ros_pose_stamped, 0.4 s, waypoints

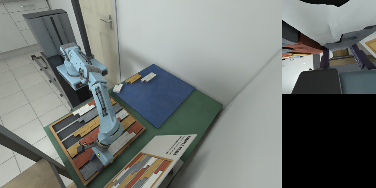R 763 -290 38, -1 -65 -76, 100 -1 0, 49. Camera 1012 -289 700, -43 52 -74, 72 69 7
pose: {position: {x: 0.7634, y: -0.2898, z: 0.0383}, orientation: {x: 0.667, y: 0.661, z: -0.246, w: 0.240}}
gripper: {position: 0.0488}

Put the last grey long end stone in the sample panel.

pose: {position: {x: 0.7634, y: -0.2899, z: 0.0373}, orientation: {x: 0.667, y: 0.661, z: -0.248, w: 0.239}}
gripper: {position: 0.0640}
